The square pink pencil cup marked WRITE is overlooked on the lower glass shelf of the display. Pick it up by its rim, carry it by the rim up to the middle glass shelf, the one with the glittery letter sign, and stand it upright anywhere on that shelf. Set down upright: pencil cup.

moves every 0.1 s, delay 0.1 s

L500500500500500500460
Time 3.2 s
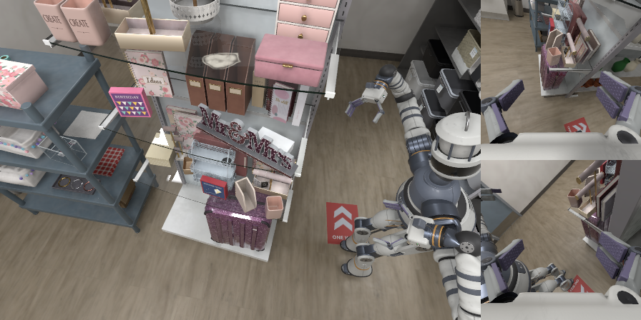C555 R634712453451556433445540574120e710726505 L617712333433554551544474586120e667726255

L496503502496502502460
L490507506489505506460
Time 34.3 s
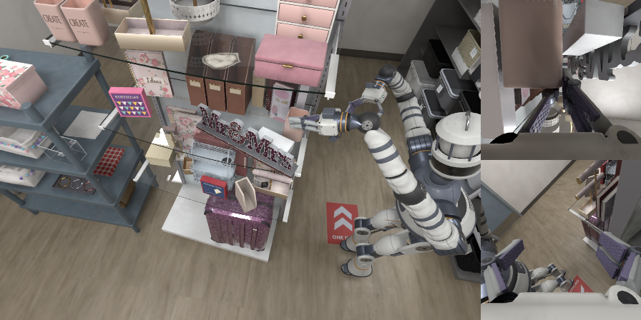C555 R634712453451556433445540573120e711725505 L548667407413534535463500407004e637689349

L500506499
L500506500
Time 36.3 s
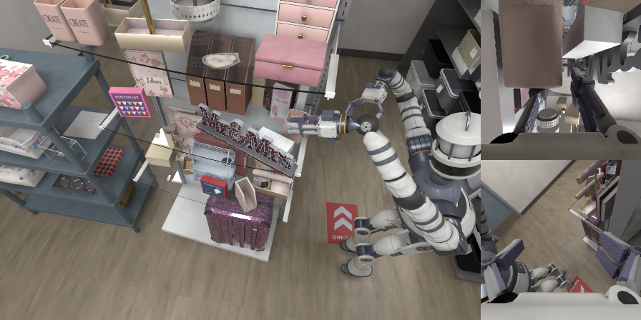C555 R634712453451556433445540573120e711725505 L548669406413534535463500407036e635688345

L521479492
L529477489
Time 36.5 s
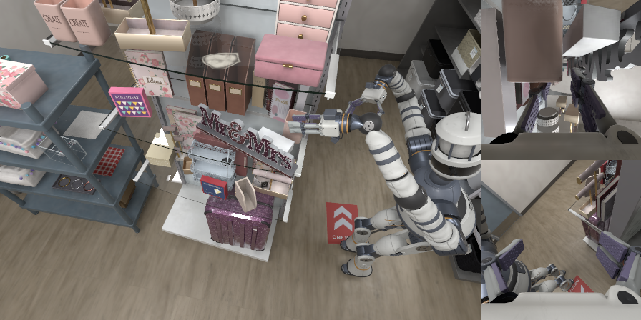C555 R634712453451556433445540573120e711725505 L551666405413534535463500407036e637686343

L534482486
L537490485
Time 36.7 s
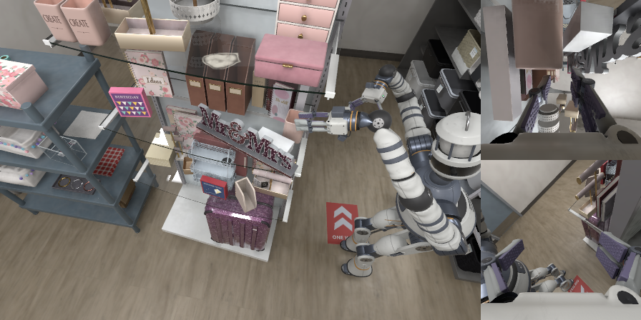C555 R634712453451556433445540573120e711725505 L557661403413533535463500407036e638683337

L535496485499500499500
L531498487
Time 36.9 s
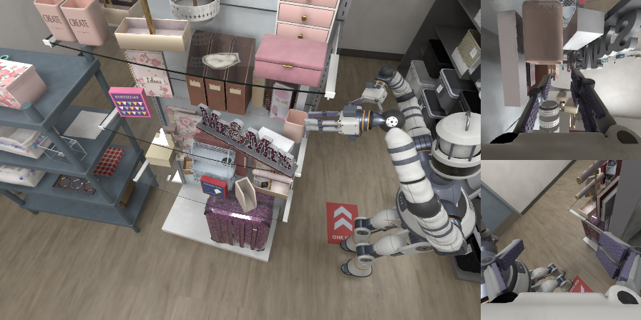C555 R634712453451556433445540573120e711725505 L564659400412533535463500407036e639681330

L526498490
L520499492
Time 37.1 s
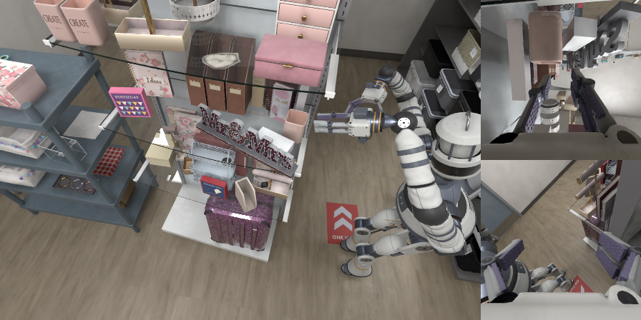C555 R634712453451556433445540573120e711725505 L569659398412533535463500407036e640680327

L512500495
L504500498
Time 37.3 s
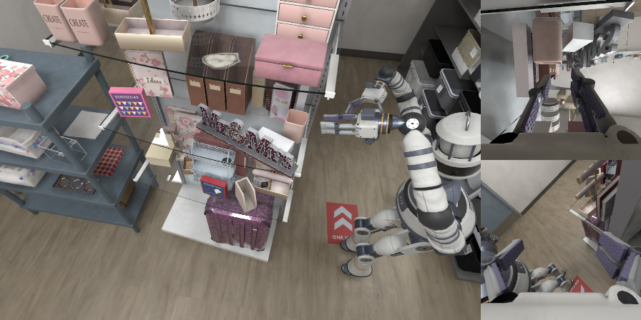C555 R634712453451556433445540573120e711725505 L574659396413533535463500407036e642678323

hold
hold
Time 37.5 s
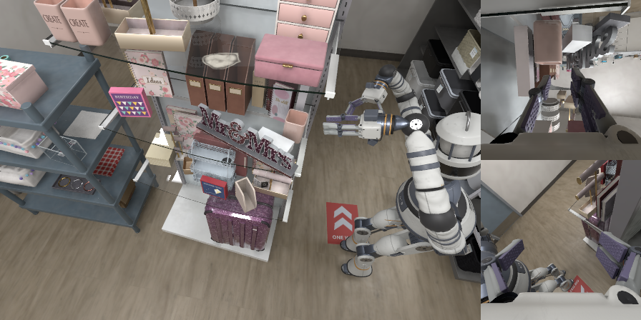C555 R634712453451556433445540573120e711725505 L574659396413534535463500407036e642678323

hold
hold
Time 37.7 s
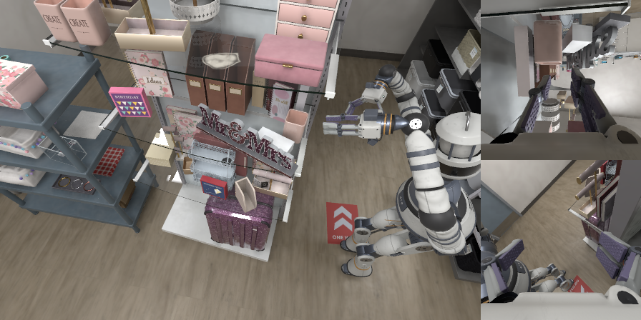C555 R634712453451556433445540573120e711725505 L574659396413534535463500407036e642678323

hold
hold
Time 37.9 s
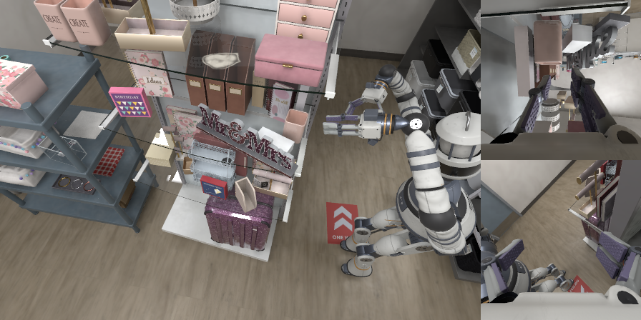C555 R634712453451556433445540573120e711725505 L574659396413534535463500407036e642678323

hold
hold
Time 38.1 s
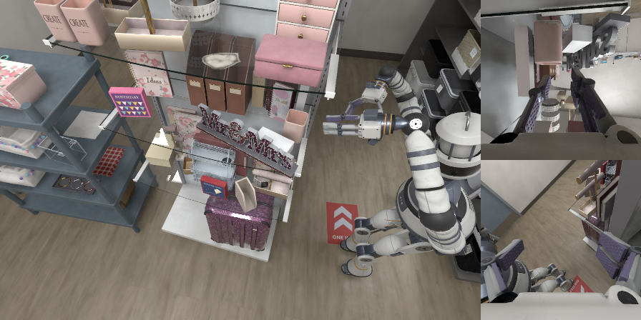C555 R634712453451556433445540573120e711725505 L574659396413534535463500407036e642678323

hold
hold
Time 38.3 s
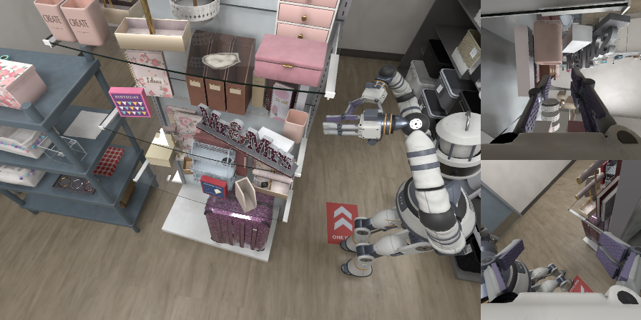C555 R634712453451556433445540573120e711725505 L574659396413534535463500407036e642678323

done
